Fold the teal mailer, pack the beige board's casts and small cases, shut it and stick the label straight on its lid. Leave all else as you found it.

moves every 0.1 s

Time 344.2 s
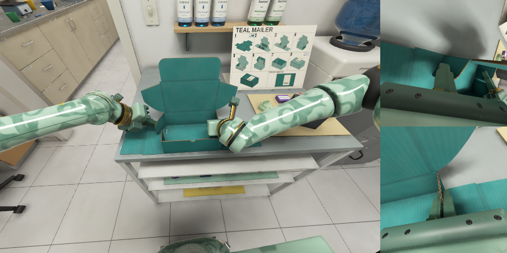C549 R525605347495562578600501506003e592539309 L463604343549577542583444506000e382553274 E492550

L514501495507495514500
L515501497507496515500
L518500499507496515500
L523501502507497514500
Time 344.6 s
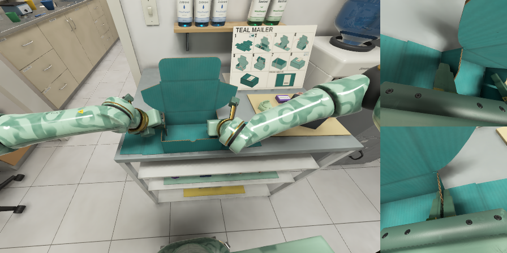C549 R525604347495562578600501506003e592539309 L470604341529579554592462507000e390552281 E492550

L526500507506498513500
L525501516503498510500e537494524
L521501522501499506500
L512500516
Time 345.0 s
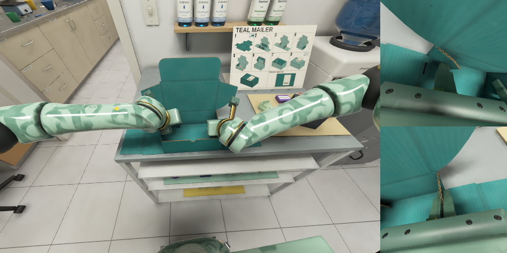C549 R525605347495562578600501506003e592539309 L480604346515579559597476508000e404550291 E492550

L504497505
L500480495
L499462490499501499500
L497454494497501498500
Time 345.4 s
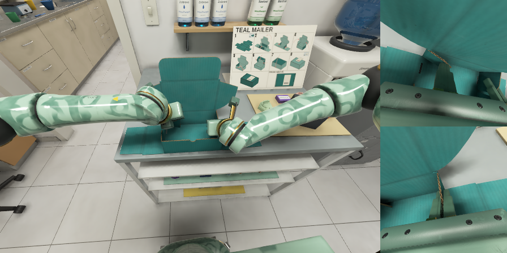C549 R525605347495562578600501506003e592539309 L481595345516579559597475507000e404545291 E492550

L495453502496501498500
L494455513496501498500
L494461521496501499500
L496477524497501499500
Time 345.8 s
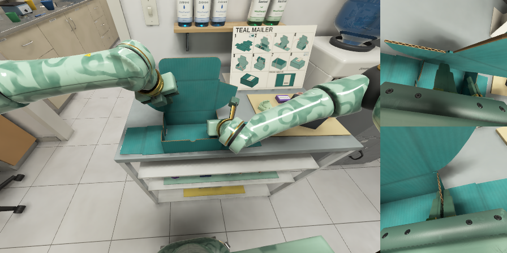C549 R525605347495562578600501506003e592539309 L479575349519582554596473507000e402534291 E492550

L498493525498501499500
L499503526498500500500
L499506524498500500500
L499505515
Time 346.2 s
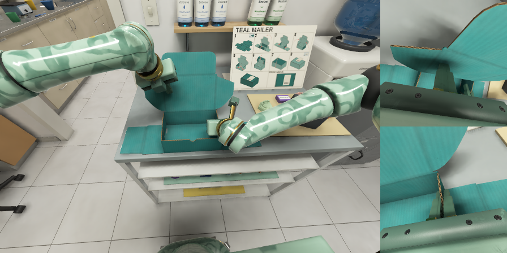C549 R525604347495562578600501505003e592539309 L478574359520584550596472507000e406535293 E492550

L499502503
L498501488500500499500
L496502475499500498500
L495503469499500497500
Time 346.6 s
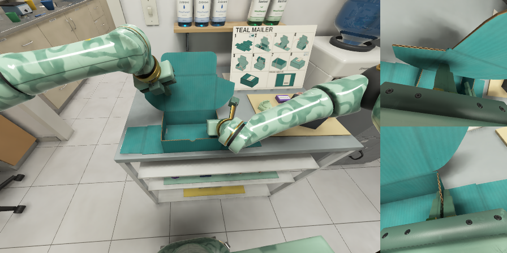C549 R525604347495562578600501506003e592539309 L477575354522584550595471507000e403535291 E492550

L495502470499500497500
L497502481499500498500
L500501494
hold
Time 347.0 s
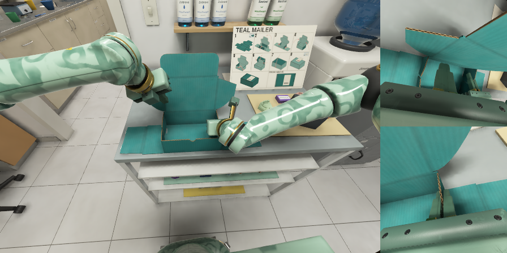C549 R525604347495562578600501506003e592539309 L475575346525583549594468508000e397535288 E492550

hold
R502510501500500499490 L487513489499501498500
L472525479498501496500
R502510501 L464526477497501495500e462517470
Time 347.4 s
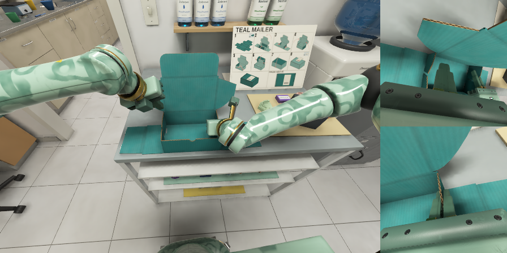C550 R525604347495562578600500506002e592539309 L469581341527583548593465507000e390539283 E492550

R503510501501500500500 L462522480496502495500e463513465
R503510501500500503500 L458515486495502494500
R504509501500500505500e511512494 L454508491495503493500
R505509501500501506500e514515493 L452505494494503493500
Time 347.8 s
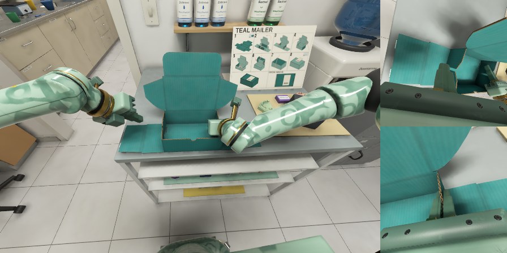C549 R525605347492562578600506506002e595540308 L451588334537583541590457506000e374544266 E492550

R505508501500501507500e514515492 L453505495494503492500
R505508501500501507500 L455510494494503491500
R504507502500501506500 L460518494495503490500
R503507501500501503500 L473532495497503492500
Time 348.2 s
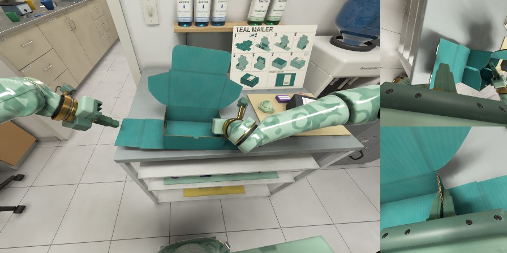C550 R526604347485561578598517506002e601542304 L431592331551580532583445507000e366547251 E492550

L488540498498502495500
R502507501 L507529500
L521511501
L526499501
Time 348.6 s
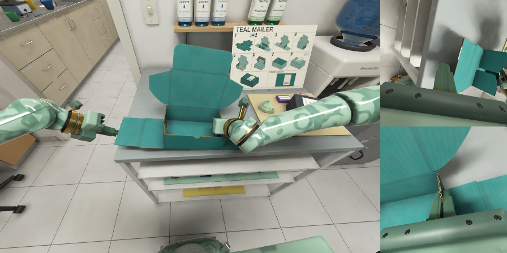C550 R526604347484561578598518506002e601542303 L432604330555578530581441506000e367552251 E492550

L525493502
R499508501501500497500 L526485501501499501500
R498508501501500496500 L524479502502498503500
R498509501501500495500 L521476502502498504500e504487512
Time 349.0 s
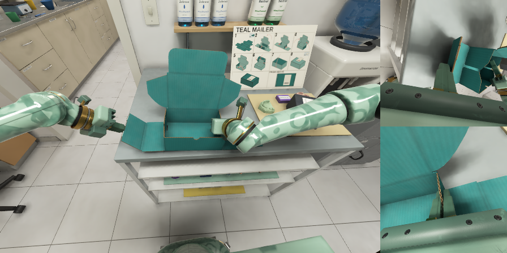C550 R526604347489562578599511505003e599542305 L442598331552579532582443507000e369550256 E492550

R498509501501500494500 L521477502503499504510e506486514
R498510501501500493500 L523478502503499505500
R498510501501500494500 L524481502503498507532
R499510501501500496500 L526484503502499509500
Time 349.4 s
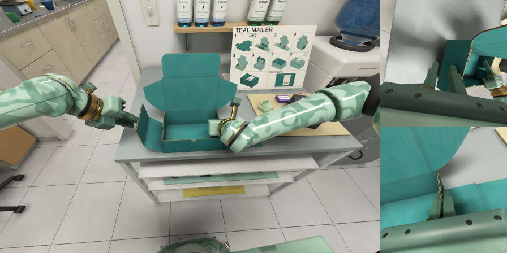C549 R525605347495562578600501506002e594542308 L451588332545582537586450507032e373545264 E492550

L527488503500500510518
R500510501 L528493503499500509500
L529497503500500507509
L528502502501500504500
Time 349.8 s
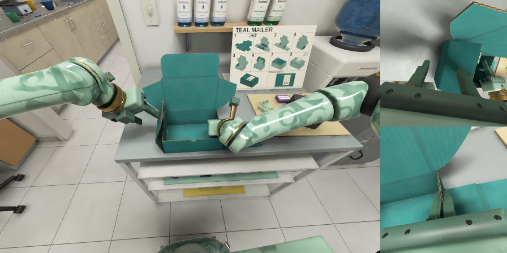C549 R525605347495562578600501506002e594542308 L463585333533587537592462507059e383539277 E492550

L525507502501499502507
L522512504501499502500
L520515505502500503500
L517519505502500504500
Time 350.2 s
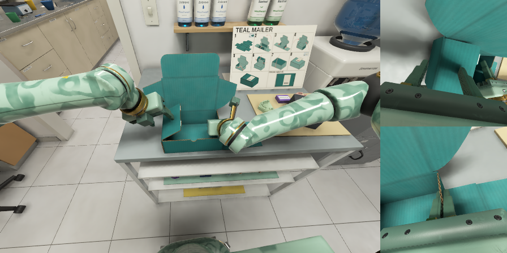C549 R525605347495562578600501505002e594542308 L473589334529587540594466507065e391540284 E492550

L513523505502499505495
L506525504501499510500
L499526504501500515474
L492522504501500517500
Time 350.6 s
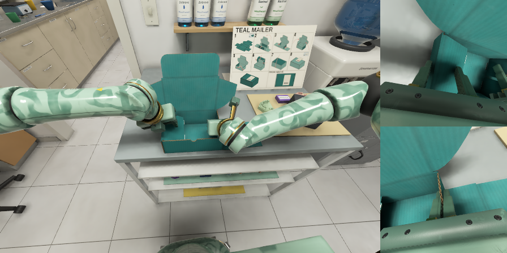C549 R526605347496562578600500505002e594542308 L475599336514589542598481508039e400542290 E492550

L492522502500500516490
L494523502500500512495
L497522499500500507484
L495514498
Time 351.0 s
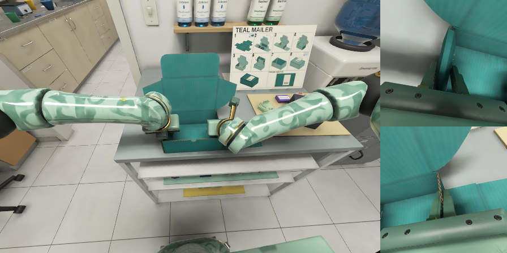C549 R525605347496562578600500505002e593542308 L473608336498590543600499508030e407543293 E492550

R500509501501500499512 L492506499499500501470
R500506501 L491506500
R501501502501500500508 L492507500
R501495501 L493507500499500503500
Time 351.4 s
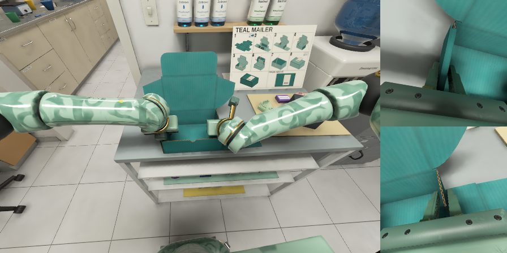C549 R525604347496563578600501505018e593542308 L472607336499590543600497508020e405543292 E492550

R501491501
R500493501
R500498501501500499500
hold
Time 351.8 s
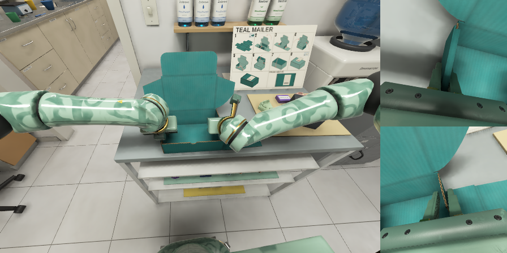C550 R525602347496562579600500505018e594541308 L471608336498590543600499507010e405543292 E492550

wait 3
R500501501
hold
R500500501
R500500501
hold
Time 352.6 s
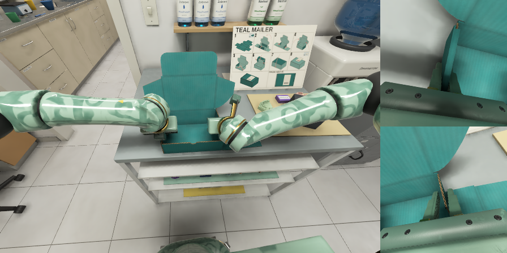C550 R525602347496561579600500505018e594541308 L471608336497590543600500507010e406543292 E492550

L499507501499500500508
L499511501
L500513500500500500508
L501512500
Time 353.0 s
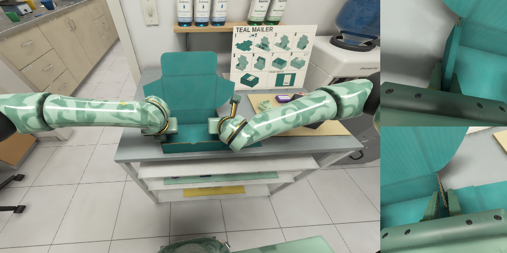C550 R525602347496562579600500505018e594541307 L471610336497590543600500507011e406544292 E492550

L501511499
L501512500
L500513500
L500513500
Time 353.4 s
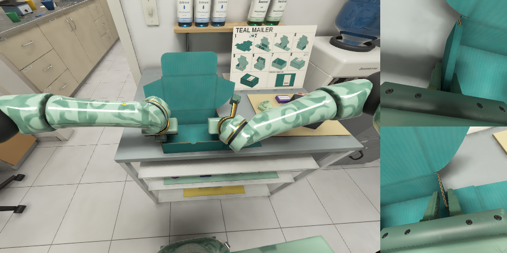C549 R525602347496561579600500505018e594541308 L471611336497591542600500507011e407545293 E492550

L500514500
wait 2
L501515500
L501517500
hold
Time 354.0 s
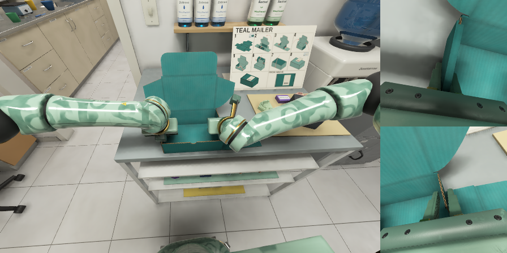C549 R525602347496561579600500505018e594541308 L471611336497591541600500507011e407545293 E492550

L501517501
hold
hold
L500505501502500500510
L499496501502500500503
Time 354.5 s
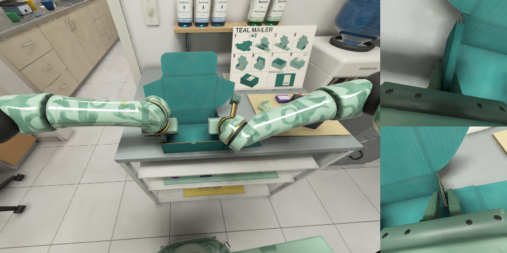C550 R525602347496562579600500505018e594541308 L471611336497592539600500507011e406544293 E492550

L499494502
L499495502504499500495
L499497500502500500495
L499499500501500500495
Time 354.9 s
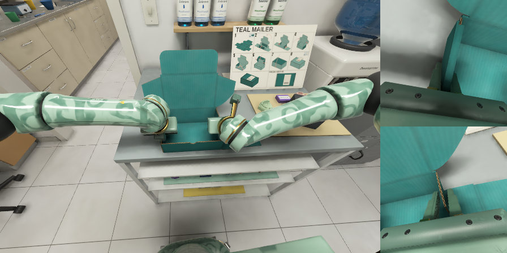C550 R525602347496561579600500505018e594541307 L471609336496591541600500507010e406544292 E492550

hold
hold
hold
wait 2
L500499498
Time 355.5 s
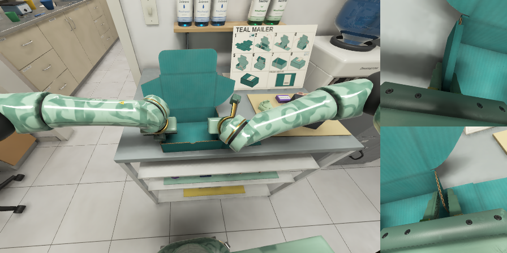C550 R525602347496562579600500505018e594541307 L471609336496591542600501508009e406544292 E492550

hold
L500499499
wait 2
L500502499500500500508
L500507499
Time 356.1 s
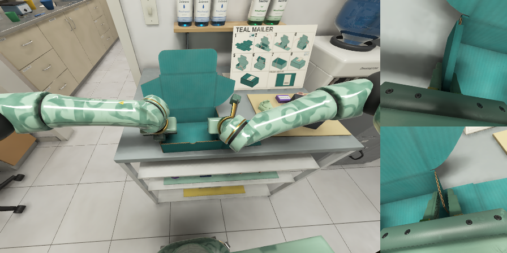C550 R525602347496562579600500505018e594541307 L471610335496591542600501508009e406544292 E492550

L500510499
L499512499501500499500
L499512499502500499508
L499513498
